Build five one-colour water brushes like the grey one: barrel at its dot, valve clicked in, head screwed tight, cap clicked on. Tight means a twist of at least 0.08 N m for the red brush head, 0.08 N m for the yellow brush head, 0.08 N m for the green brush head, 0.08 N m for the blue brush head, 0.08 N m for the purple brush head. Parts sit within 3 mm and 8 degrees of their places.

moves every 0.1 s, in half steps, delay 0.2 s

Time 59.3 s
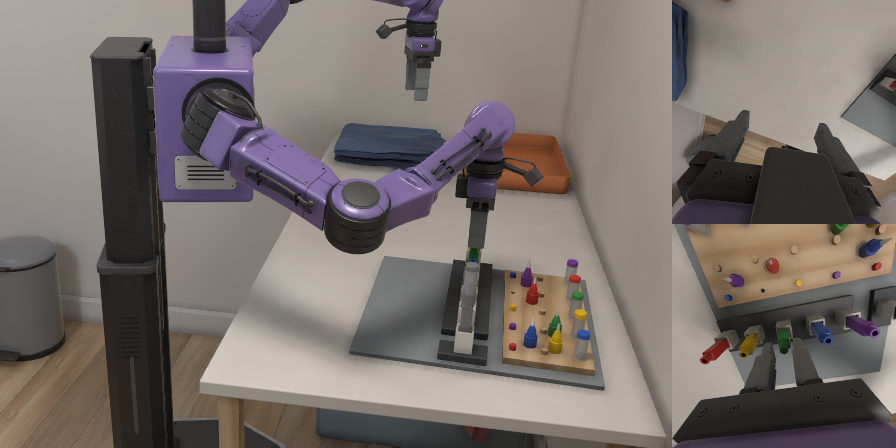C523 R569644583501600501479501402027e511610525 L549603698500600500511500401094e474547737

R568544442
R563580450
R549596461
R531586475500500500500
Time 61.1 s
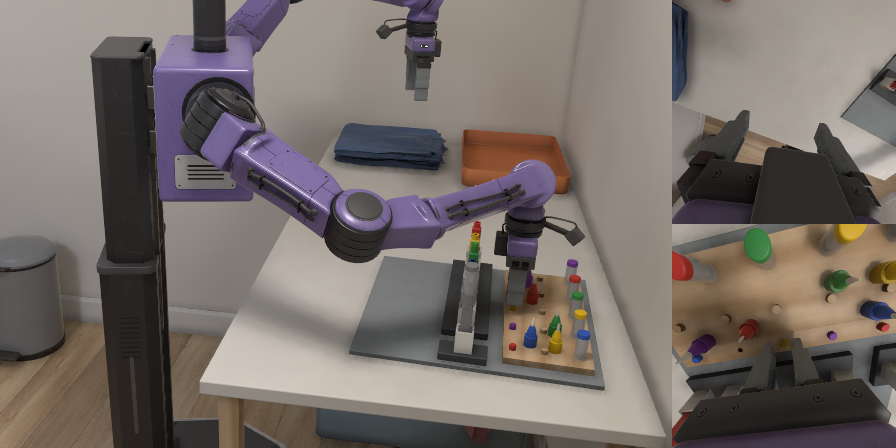C523 R586667569500600500479500402027e512616530 L549603698500600500511500401094e474546737

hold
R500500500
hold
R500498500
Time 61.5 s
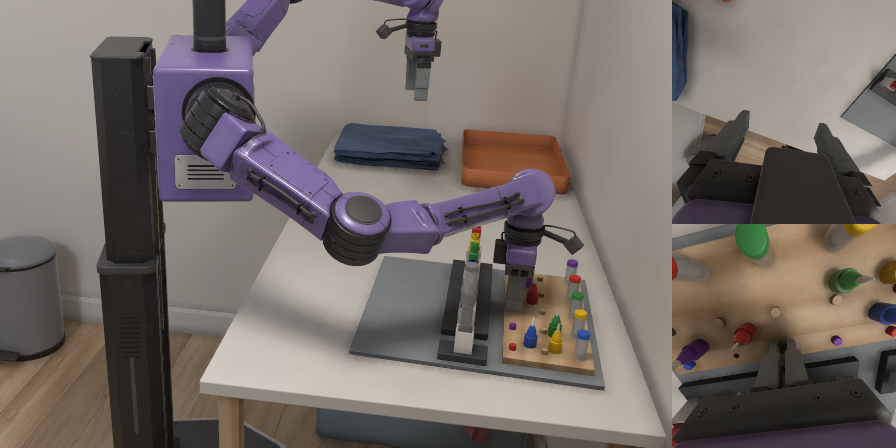C523 R586670569500600500479500402011e512618531 L549603698500600500511500401094e474546737

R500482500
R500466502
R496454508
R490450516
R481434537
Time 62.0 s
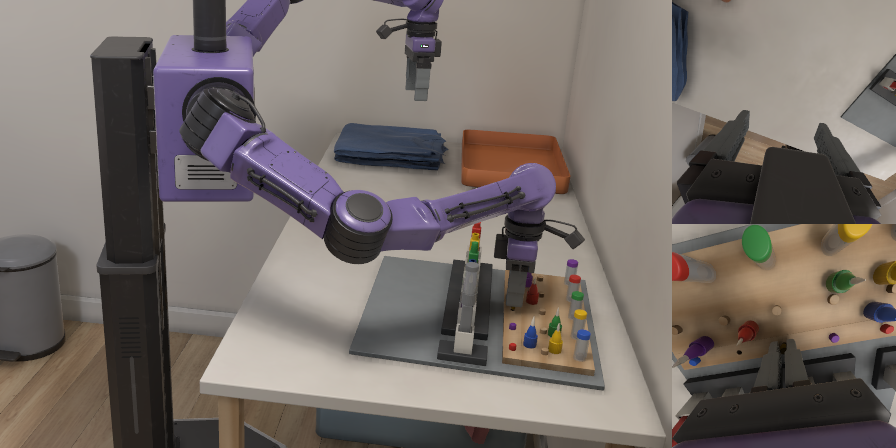C523 R586666570500600500479500402011e512616530 L549603698500600500511500401094e474546737

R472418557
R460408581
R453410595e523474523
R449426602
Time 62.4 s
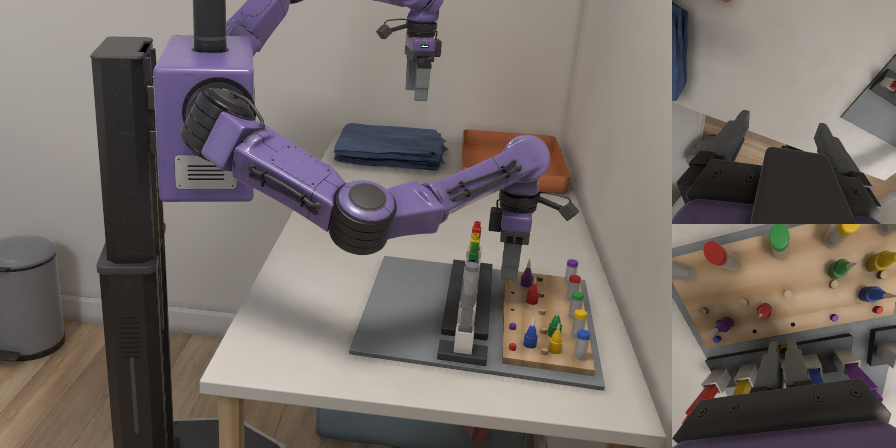C523 R583655576500600500479500402011e513612530 L549603698500600500511500401094e474546737

R451444598
R460470579
R472490557
R485500530
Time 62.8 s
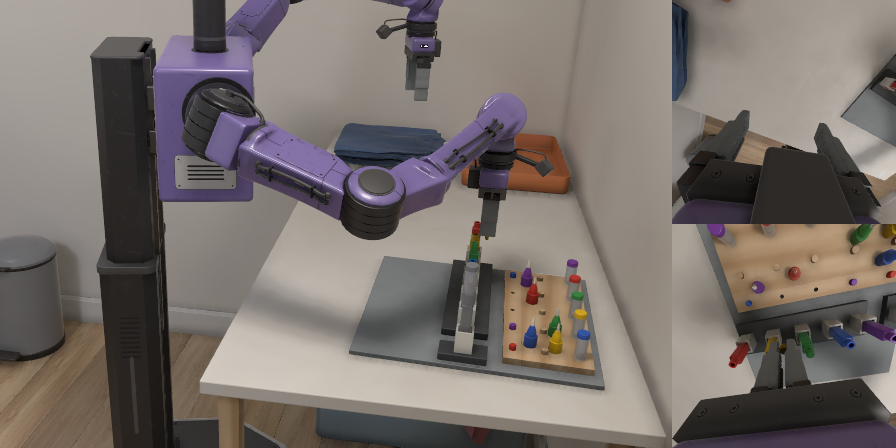C523 R574642593500600500479500402011e517608534 L549604698500600500511500401094e474547737

hold
hold
hold
hold
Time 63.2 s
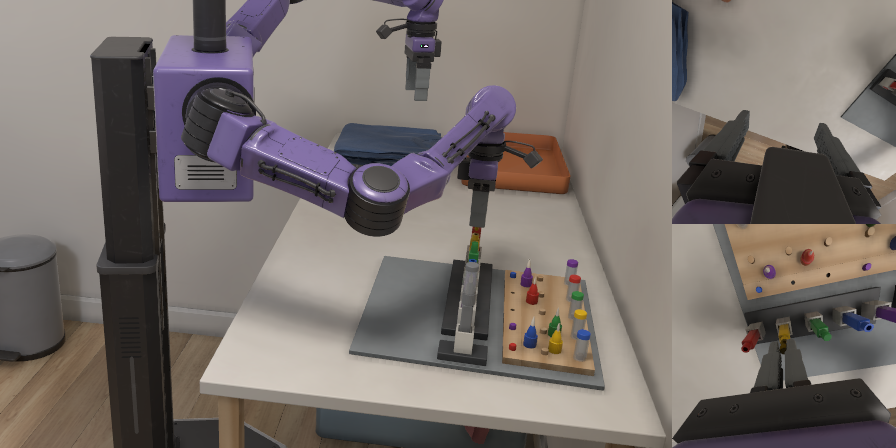C523 R572642599500600500479500402011e519608537 L549603698500600500511500401094e474547737

R500502500
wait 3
R498502498
R498504498
R498510498
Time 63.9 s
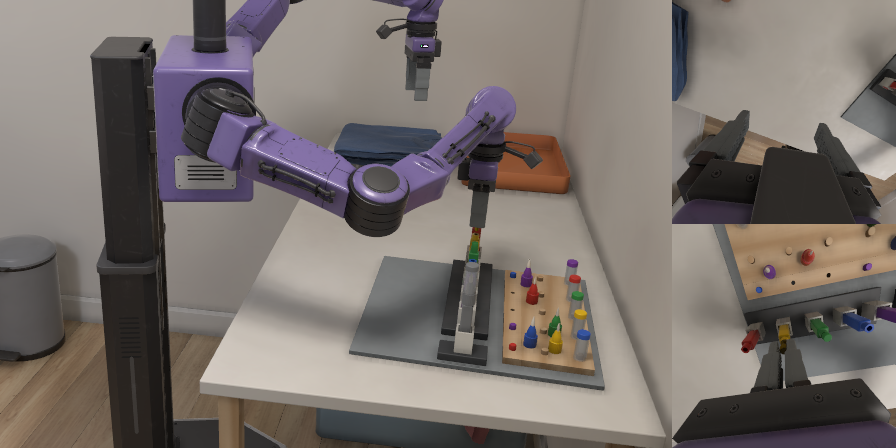C523 R572642599500600500479500402011e519608537 L549603698500600500511500401094e474547737

R500512500
R500514500
R500510500
hold
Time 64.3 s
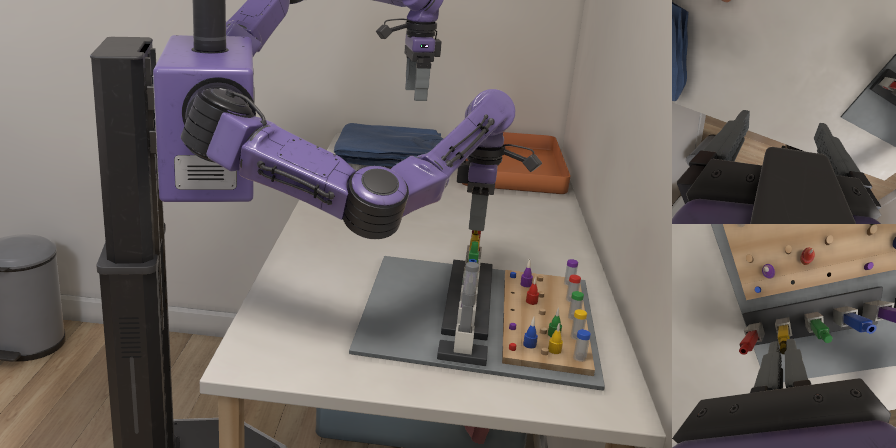C523 R571644599500600500479500402011e518609537 L549603698500600500511500401094e474547737

hold
hold
R500504500
R500508500
R500514500
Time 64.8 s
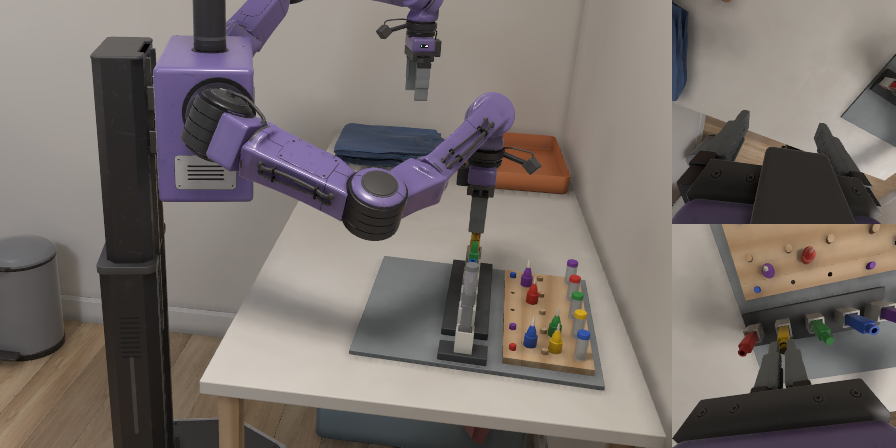C523 R571645599500600500479500402011e518610537 L549603698500600500511500401094e474547737

R500516500
R500518500
R500518500
hold
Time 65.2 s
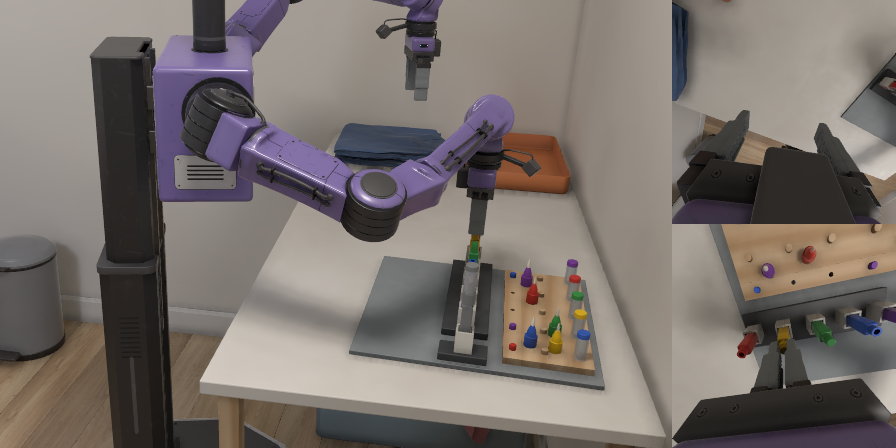C523 R571646599501600500479500402011e518610537 L549603698500600500511500401094e474546737

hold
R500510500
R500500498500500500516
hold
R500498500
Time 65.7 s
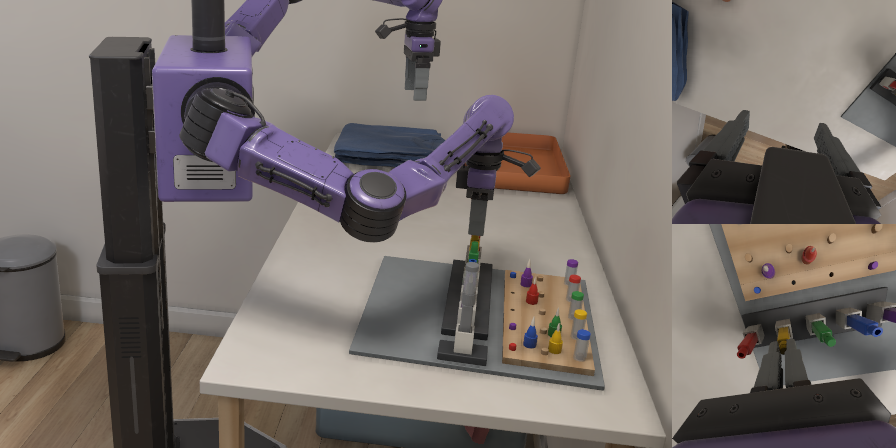C523 R571646599501600500479500402011e518611537 L548603698500600500511500401094e474547737

hold
R498496502
R504488502500504500500
R516480502500506502500
